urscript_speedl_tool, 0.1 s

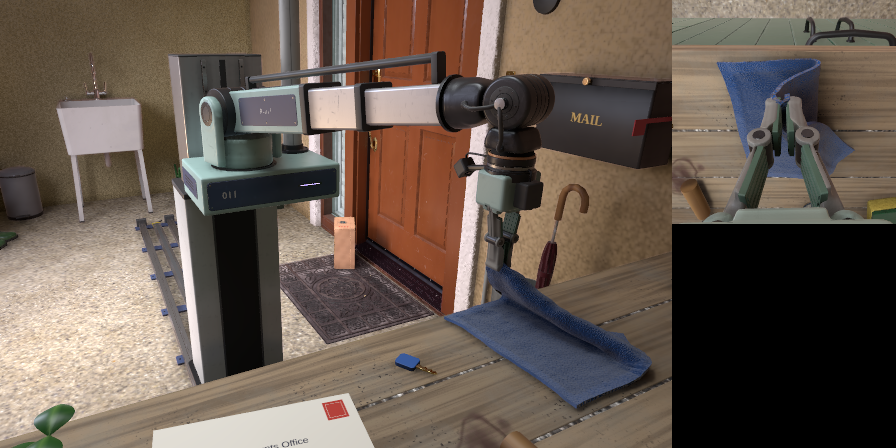R 243 298 667, 0 100 0, 88 0 48, 3. Base. Camera 1291, 0 34 94, 100 0 0

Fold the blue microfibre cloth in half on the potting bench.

speedl(in_tool([0.034, -0.104, 0.095, 0.03, 0.02, -0.02]), a=5)
rq_move(253)
set_base([0.000, 0.000, 0.00])
